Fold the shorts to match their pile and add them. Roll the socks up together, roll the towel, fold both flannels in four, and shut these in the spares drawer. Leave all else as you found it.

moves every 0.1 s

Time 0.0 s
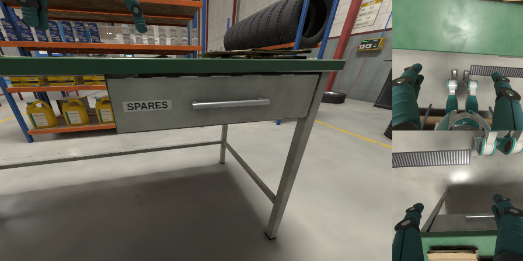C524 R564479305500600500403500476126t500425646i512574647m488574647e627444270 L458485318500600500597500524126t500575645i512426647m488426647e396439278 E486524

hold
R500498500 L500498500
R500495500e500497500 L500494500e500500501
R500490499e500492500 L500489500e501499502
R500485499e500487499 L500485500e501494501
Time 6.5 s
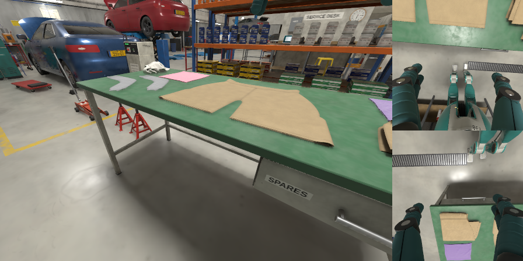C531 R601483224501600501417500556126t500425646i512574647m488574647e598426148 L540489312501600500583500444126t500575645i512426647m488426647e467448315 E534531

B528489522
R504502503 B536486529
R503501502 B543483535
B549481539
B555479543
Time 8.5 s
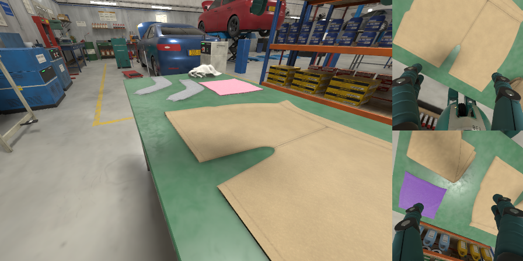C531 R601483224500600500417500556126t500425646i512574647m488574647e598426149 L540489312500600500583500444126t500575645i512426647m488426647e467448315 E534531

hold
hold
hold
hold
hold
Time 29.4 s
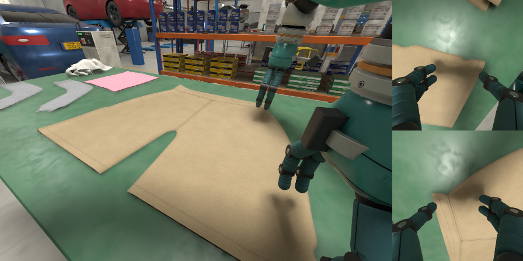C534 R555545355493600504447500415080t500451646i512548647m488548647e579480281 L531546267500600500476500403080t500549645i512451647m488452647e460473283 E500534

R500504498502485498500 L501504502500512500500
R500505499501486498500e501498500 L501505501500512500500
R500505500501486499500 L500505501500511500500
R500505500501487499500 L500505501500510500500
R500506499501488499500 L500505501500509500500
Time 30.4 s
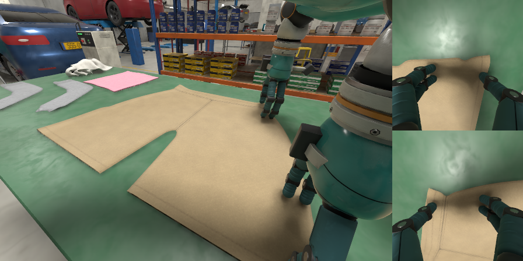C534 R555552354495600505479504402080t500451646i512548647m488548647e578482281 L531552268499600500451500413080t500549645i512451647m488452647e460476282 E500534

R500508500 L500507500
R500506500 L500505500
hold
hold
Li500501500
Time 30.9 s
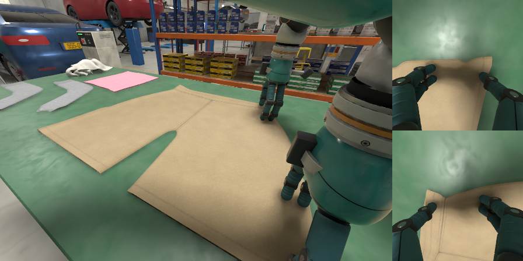C534 R555553354495600504479503402080t500451646i512548646m488548647e577483281 L531554268500600501451500413081t500549645i512451647m488452647e461477282 E500534

hold
hold
Rt500507500i500492501m500493500 L500502500t500493500i500507500m500508500
Rt500511500i500487501m500488500 L500502500499500500500t500488500i500512500m500512500
Ri500487500m500488500 Li500512500m500512500
Rt500508500i500488500m500488500 Lt500491500i500512500m500512500
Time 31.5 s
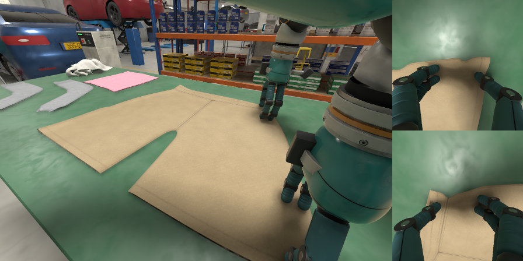C534 R555553354495600504479502402064t500460646i512544646m488538647e577483281 L531554269501600501451501413063t500540645i512459647m488459647e460477282 E500534

Rt500511500i500501500m500488500 Lt500489500i500512500m500512500
Rt500511500m500489500 Lt500489500i500512500m500512500
Rt500503499i500496500m500497499 Lt500490500i500512500m500512500
Rt500512497i500484499m500490498 Lt500495500i500505500m500499500
Rt500520493i500475497m500484495 Lt500497500i500506500
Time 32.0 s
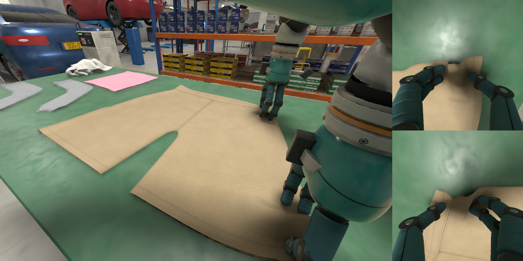C534 R555553354495600504479503402047t500472644i512544646m488527646e577483281 L531554269501600501451501413044t500528645i512468647m488464647e460477282 E500534

Rt500523493i500473497m500482495 Li500506500
Rt500518494i500474497m500485496
Rt500510497i500477497m500489498 Lt500492498i500508498m500508499
Rt500502501i500482498m500495501 L499503498t500483494i500515496m500516497
Rt500497504i500487499m500499502 Lt500477491i500521494m500522496
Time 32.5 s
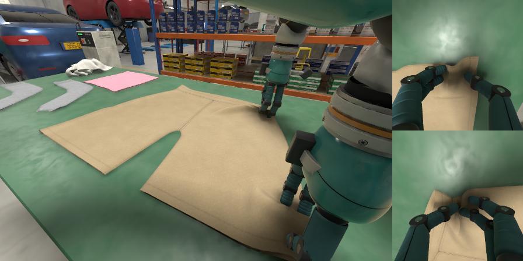C534 R555553354495600504479503402009t500492639i512526645m488510642e577483281 L531554269501600501451501413028t500517642i512475645m488468646e460477282 E500534

Rt500494505i500492500m500502503 Lt500482493m500519496
Ri500495500 Lt500492498i500510498m500512498
Rt500496502m500502502 Lt500501503i500503501m500504500
Ri500497500m500502501 Lt500505505i500500502m500501502
Rt500497501m500502501 Lt500505505i500499502m500499502
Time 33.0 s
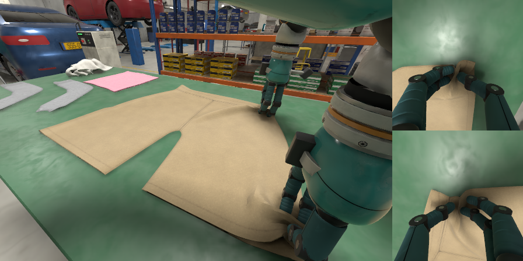C534 R555553354495600504479503402015t500486643i512524646m488512645e578483281 L531554268500600500451500413009t500508642i512485644m488479645e460477282 E500534

Rt500497502i500498501m500502501 Lt500504503i500498501
Rm500502501 Li500499501
Rt500498501m500502501 Lt500502501
Li500499501m500500501
Lt500502501m500499501
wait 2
Rt500501500i500497500m500499500 Lt500499500i500501500m500501500
Rt500508497i500491498m500494498 Lt500493497i500506498m500506499
Rt500516493i500485496m500488495 Lt500485493i500512496m500512497
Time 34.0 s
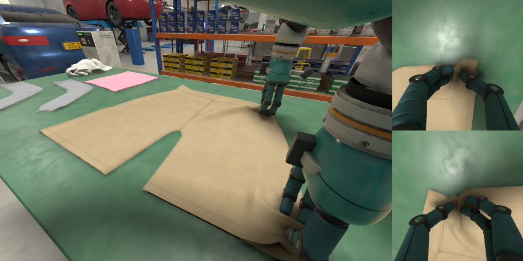C534 R555553354495600504479503402014t500487644i512524646m488511645e578483281 L531554268500600500451500413010t500509643i512485645m488478646e460477282 E500534

Rt500521490i500480494m500484493 Lt500481490i500516494m500517495
Ri500481494 Lt500485492
Ri500482494m500488495 Lt500488494i500513495m500514495
Rt500510495 Li500514495
Rm500487495
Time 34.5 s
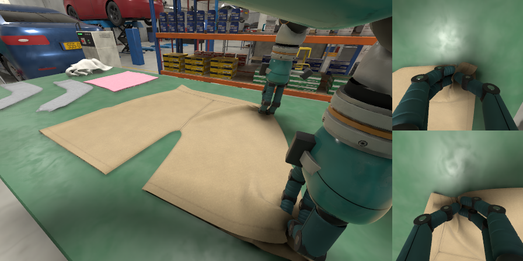C534 R555554354495600504479503402000t500496640i512512643m488507644e578483281 L531554268500600500451500413000t500502641i512488645m488484644e460477282 E500534

Rt500511495i500489497 Lt500488494i500515494m500512496
Rm500486495 Lm500513496
Rt500512494m500486494 L500501499
Ri500488496m500485494 Lt500487493i500516494
Rt500513493
hold
Rm500485493 Li500517493m500514495
R501502501i500488495 Lt500486492
Rm500484493
hold
hold
Rt500514493
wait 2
R500499500t500514492i500487495 L499496500
R499495500m500483492 L498491502
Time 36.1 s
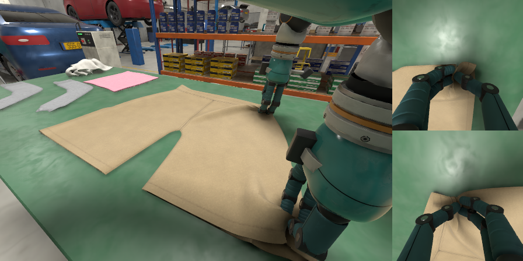C534 R555553354495600504479503402000t500497642i512511644m488507646e578483281 L531553269500600500451500413000t500502642i512487646m488485645e460476282 E500534

R498491500 L498488504
R498489499 L498486504
R497490498t500515492 L498485504
R497491499i500488495 L498486504
R497490499 L497486504m500513495
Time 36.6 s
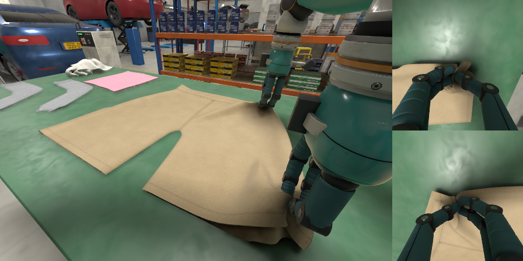C534 R553547353495600505479504402000t500497642i512510644m488507646e580481281 L530545271500600500451500413000t500502642i512487646m488486645e458472283 E500534

R496490499i500488495 L496484505
R496490499t500515491m500482492 L496484505
R497491500 L495484504
R497491500500501500500i500488495 L495483505
R496491500m500482491 L495484505
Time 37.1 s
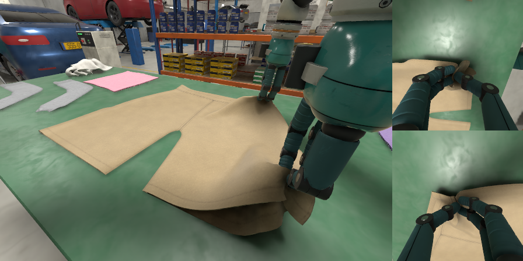C534 R551542353495600505478504403000t500497642i512509644m488507646e581478281 L527536273500600500451500413000t500502642i512487646m488486645e455466284 E500534

R496491500499501500500t500516491 L494483505
R496491500499501500500i500488495 L492482505
R496492501499502500500 L492483505
R497492501 L492482507
R497492501499501500500 L491482507
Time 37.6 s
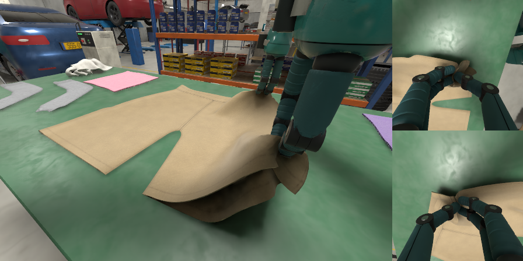C534 R549537353495600504475502403000t500497643i512509645m488507646e579475282 L523526277500600500451500413000t500502642i512488646m488486645e450461285 E500534

R497492501499502500500 L491483506
R496492501i500487494 L491484506
R495492501500501499500 L490484506
R495492502499502499500 L489484506
R496493502499502500500 L489485506
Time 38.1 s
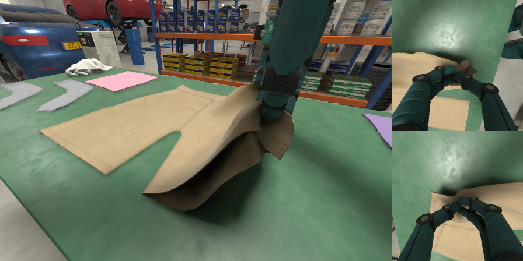C534 R547532354496600502472501404000t500497643i512509645m488507646e575473283 L518517280500600500451500413000t500502642i512488646m488486645e443456285 E500534

R496493502500502500500 L488487507
R496493503500502500500 L489487507
R495493503500502501500 L489487507
R495493502500502501500 L488488507
R495494503501502501500 L487489506
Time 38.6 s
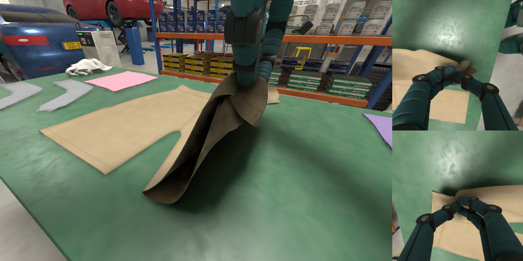C534 R544528355495600502468501405000t500497643i512509645m488507646e572471284 L511510284500600500451500413000t500502642i512488646m488486645e437452285 E500534

R495494503501502500500 L487489507
R495494503500502500500 L488490507
R495494503500502501500 L488490507
R495495503 L487491507
R495495502500501500500 L488492507
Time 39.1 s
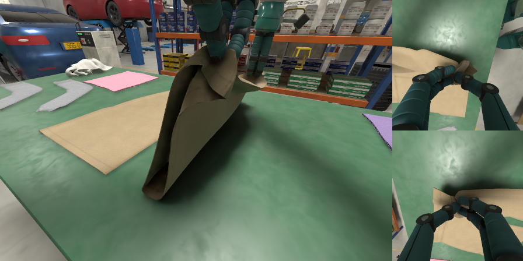C534 R541525357494600503465501406000t500497643i512509645m488507646e568469284 L504504288500600500451500413000t500502642i512488646m488486645e430450284 E500534

R495495502500502500500 L488493506
R495496503 L489493506
R496496503500502501500 L489493506
R496497502 L490494505
R498498501 L494497503
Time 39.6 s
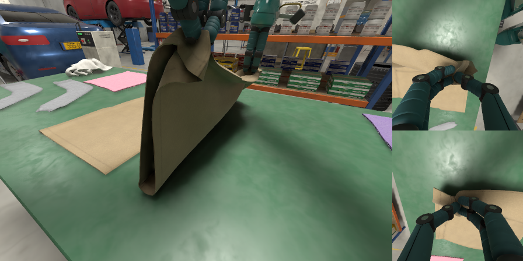C534 R539523358493600503463500407000t500497643i512509645m488506646e563468285 L498501291500600500451500413000t500502642i512488646m488486645e424448282 E500534

hold
hold
hold
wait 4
B500501500
B502504500
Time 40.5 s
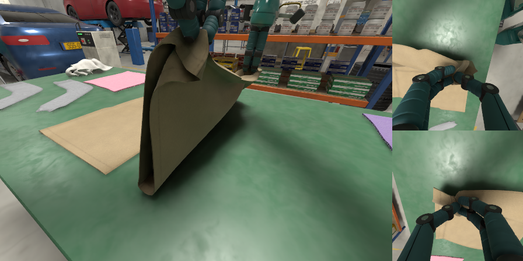C534 R539523358493600503463501407000t500497643i512509645m488506646e563468285 L498501291500600500451500413000t500502642i512488646m488486645e424448282 E500534

B505508500
B507513500
B510519500
B512523500
B514526499
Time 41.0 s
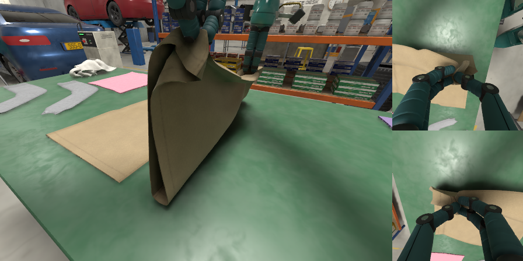C534 R539523358493600503463501407000t500497643i512509645m488506646e564468284 L498501291500600500451500413000t500502642i512488646m488486645e425448282 E500534

B516529499
B517532500
B518534500
B519536499
B519536499
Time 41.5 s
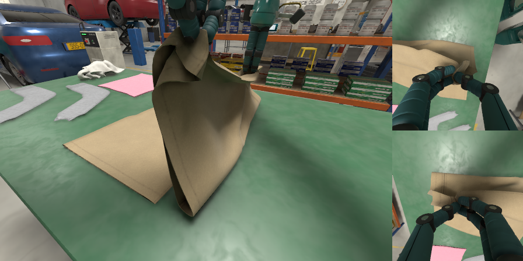C534 R539523358493600503463501407000t500497643i512509645m488506646e565468284 L498501291500600500451500413000t500502642i512488646m488486645e426448281 E500534

B519536500
B519535500
B518534500
B517531500
B516529499
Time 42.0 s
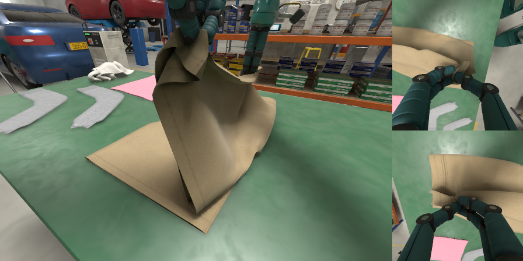C534 R539523358493600503463501407000t500497643i512509645m488506646e565468284 L498501291500600500451500413000t500502642i512488646m488486645e426448281 E500534

B514526499
B511522500
B509517500
B507513500
B505508500
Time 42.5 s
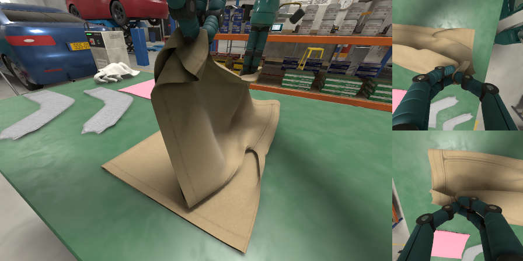C534 R539523358493600503463501407000t500497643i512509645m488506646e564467284 L498501291500600500451500413000t500502642i512488646m488486645e425448282 E500534

hold
hold
hold
hold
hold
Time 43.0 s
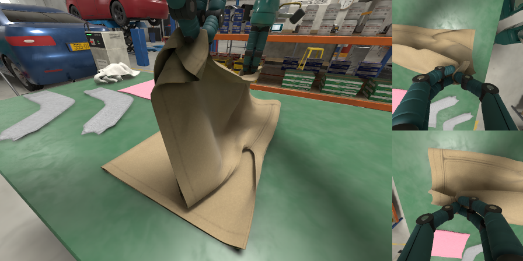C534 R539523358493600503463501407000t500497643i512509645m488506646e563468285 L498501291500600500451500413000t500502642i512488646m488486645e424448282 E500534

hold
hold
hold
hold
hold
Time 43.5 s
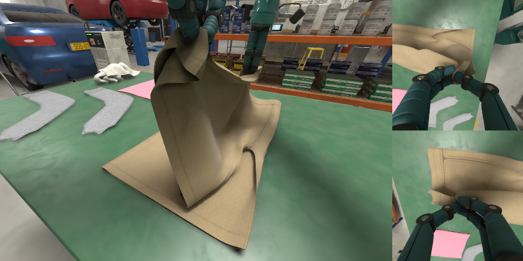C534 R539523358493600503463501407000t500497643i512509645m488506646e563468285 L498501291500600500451500413000t500502642i512488646m488486645e424448282 E500534

hold
hold
hold
hold
hold
hold
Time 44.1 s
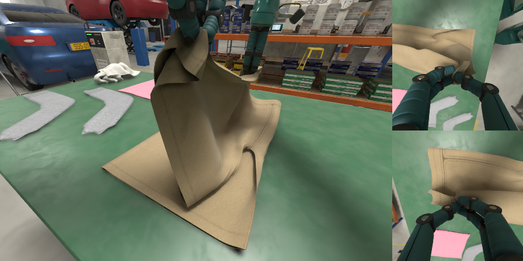C534 R539523358493600503463501407000t500497643i512509645m488506646e563468285 L498501291500600500451500413000t500502642i512488646m488486645e424448282 E500534

R504500498 L505500497
R508499496 L509499494
R511499495 L512498492
R511499494 L514498492
R512499494 L515499491
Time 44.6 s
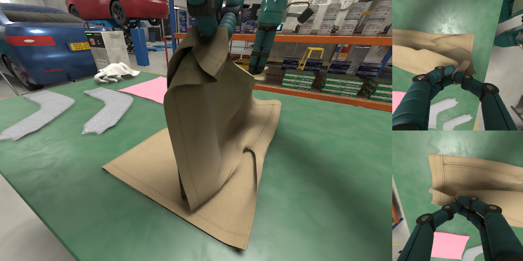C534 R543523356493600503463501407000t500497643i512509645m488506646e571468284 L503500288500600500451500413000t500502642i512488646m488486645e428447283 E500534

R512498494 L515499491
R513499493 L516498491
R514499493 L516498490
R514498493 L516498489
R514498493 L517498489
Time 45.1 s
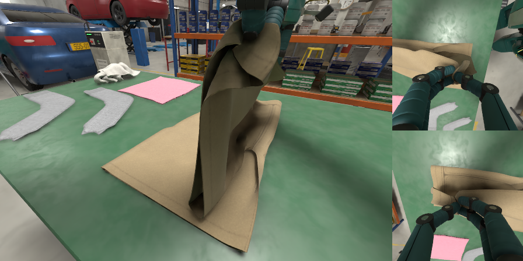C534 R550522352493600504463501407000t500497643i512509645m488506646e581469281 L512499282500600500451500413000t500502642i512488646m488486645e437446283 E500534

R514499493 L517498490
R514499493 L516499491
R513499493 L516499490
R512498493 L515498490
R512498494 L514498491
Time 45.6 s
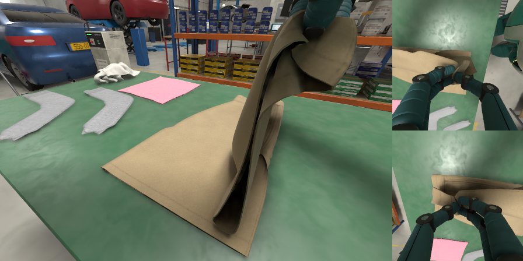C534 R558521348493600504463501407000t500497643i512509645m488506646e590469278 L521499277500600500451500413000t500502642i512488646m488486645e446445283 E500534

R511499495 L513499491
R510499495 L512499492
R509499495 L510499494
R506499497 L506499496
hold
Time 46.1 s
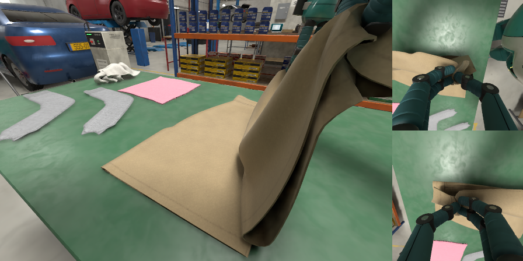C534 R563521346493600504463501407000t500497643i512509645m488506646e595469276 L527498273500600500451500413000t500502642i512488646m488486645e452445282 E500534

L500499500
hold
hold
hold
hold
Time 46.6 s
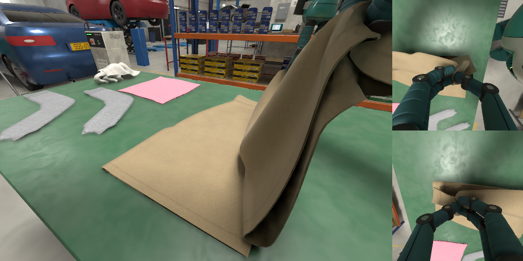C534 R563521346493600503463501407000t500497643i512509645m488506646e595469276 L527498273500600500451500413000t500502642i512488646m488486645e452445282 E500534

hold
hold
hold
R503498498
R507495496 L501500500
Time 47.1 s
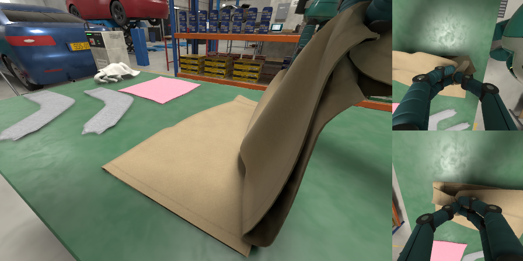C534 R564520345493600504463501407000t500497643i512509645m488506646e596469275 L527498273500600500451500413000t500502642i512488646m488486645e452445282 E500534

R510493495
R511493495 L501500499
R511493494 L501500499
R511493494e510493494 L501500499
R512492494 L501500499
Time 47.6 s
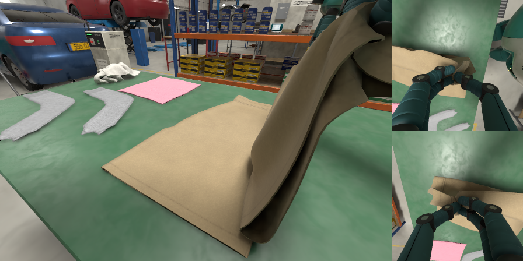C534 R570516342493600504463501407000t500497643i512509645m488506646e601467272 L527498273500600500451500413000t500502642i512488646m488486645e453445282 E500534

R511492494 L501500499
R509494495 L501500499
R508494496
L501499500
R501499499
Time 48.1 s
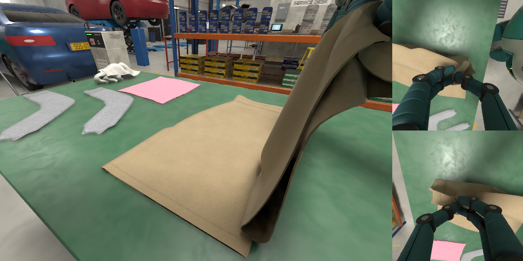C534 R574513340493600504463501407000t500497643i512509645m488506646e605465270 L528498273500600500451500413000t500502642i512488646m488486645e454445282 E500534

hold
hold
hold
hold
hold
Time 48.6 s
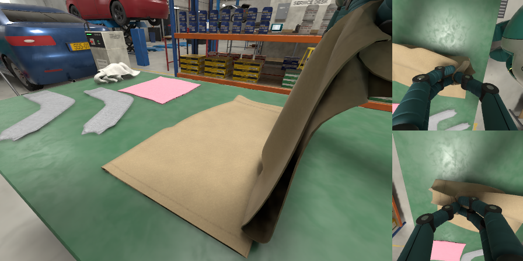C534 R574513340493600504463501407000t500497643i512509645m488506646e605465270 L528498273500600500451500413000t500502642i512488646m488486645e454444282 E500534

hold
R498502501 L497504501
R497504503 L494507503
R496506504 L493509504
R495506504 L493509504
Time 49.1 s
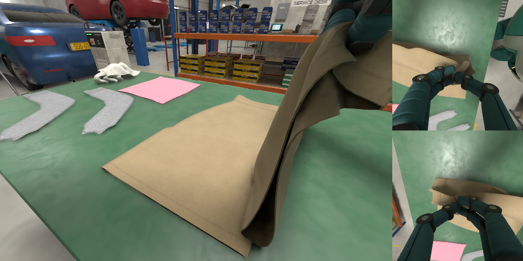C534 R572515341493600503463501407000t500497643i512509645m488506646e604466271 L525501274500600500451500413000t500502642i512488646m488486645e452446283 E500534

R494507503 L492510504
R495507504 L492511504
R494507504 L492511504
R493507504 L491511505
R493508504 L490511505
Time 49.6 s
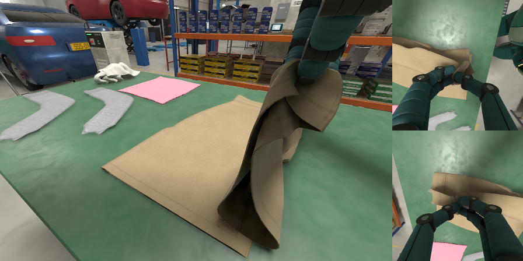C534 R569519343493600503463501407000t500497643i512509645m488506646e601468273 L521507276500600500451500413000t500502642i512488646m488486645e447450284 E500534

R493508504 L490511505
R492508504 L490512506
R492508505 L490511506499500499500
R491509505501500499500 L489511505
R490509505 L488512506500500499500e486504501
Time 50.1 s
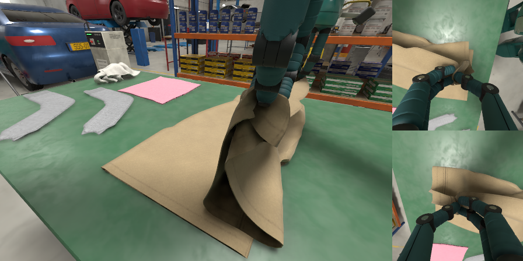C534 R564524346494600504463502407000t500497643i512509645m488506646e596470275 L515514280501600499451499413000t500502642i512488646m488486645e440454285 E500534

R490509505 L488512506500500499500
R491508505500500499500 L488512506499500499500
R490508505 L489511506499500499500
R490509505501500499500 L488512506
R490509505 L488512506500500499500
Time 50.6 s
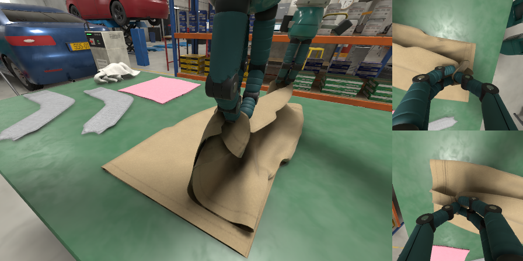C534 R559529349496600505463503407000t500497643i512509645m488506646e591472278 L508520283503600498451500413000t500502642i512488646m488486645e433458285 E500534

R490509506 L488511506499500498500
R490508506501500499500 L488511506
R490508505 L488511506500499499500
R490508505 L489510506500499499500
R490508505 L489509506499500499500
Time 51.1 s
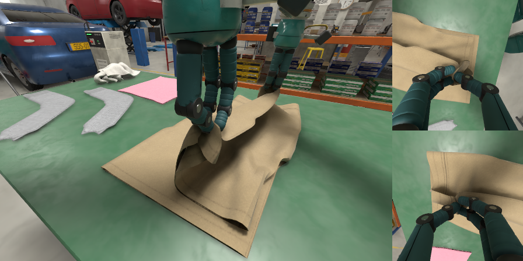C534 R553534352497600505463504407000t500497643i512509645m488506646e584475280 L502526287506600497452500412000t500502642i512488646m488486645e425462284 E500534

R489508505501499499500 L489510506
R490508506 L488510506500500499500
R491507506 L489509505500500499500
R490507505500500499500 L490508505
R491507504 L490507505499500499500
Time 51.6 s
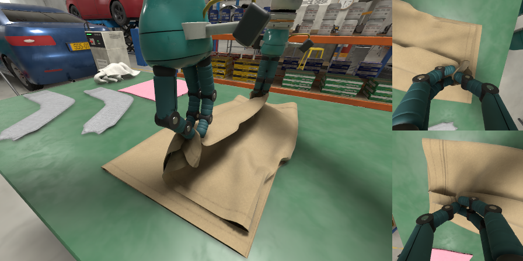C534 R548538355498600506463505407000t500497643i512509645m488506646e576476282 L496531290507600496451500413000t500502642i512488646m488486645e419465283 E500534

R491506504501500499500 L490507504
R492506504 L491507504
R493505504 L492506504
R496503503 L495503503500500499500
R499501501
